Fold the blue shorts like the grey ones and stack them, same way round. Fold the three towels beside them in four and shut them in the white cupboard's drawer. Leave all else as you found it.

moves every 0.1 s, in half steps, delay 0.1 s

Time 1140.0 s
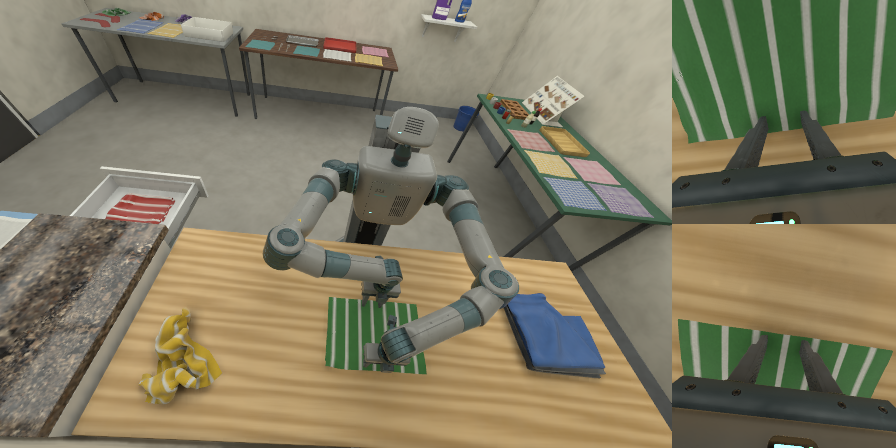C550 R558737344500600500600500495055e477646348 L556737291500600500600500495055e631656329

hold
hold
L501508503
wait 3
L501506503500500500503
R501506503502500501500
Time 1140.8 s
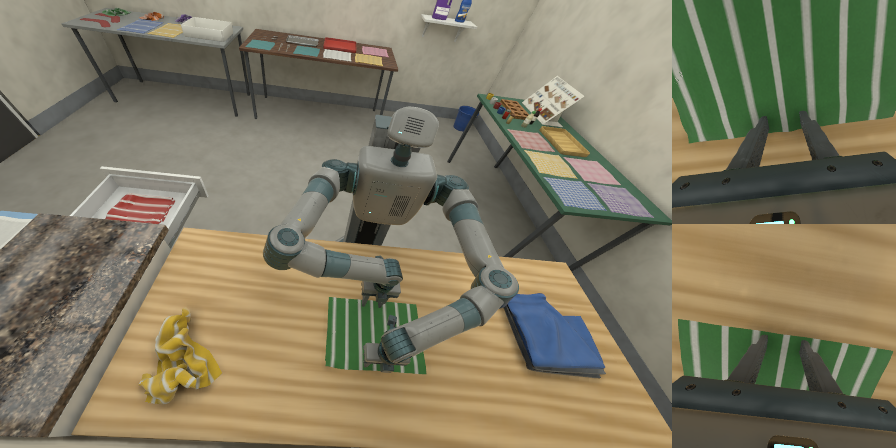C550 R558737344500600500600500495055e477646348 L556737291500600500600500495053e631657329

hold
L501508503500500500497
hold
hold
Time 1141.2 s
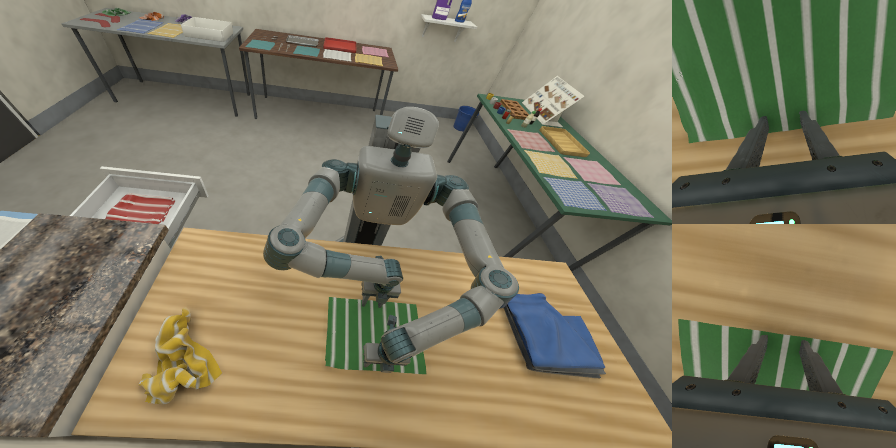C550 R558737344500600500600500495054e477646348 L556737291500600500600500495053e631657329

L501506503
hold
hold
L501506503500500500503
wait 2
L502506501500500500497
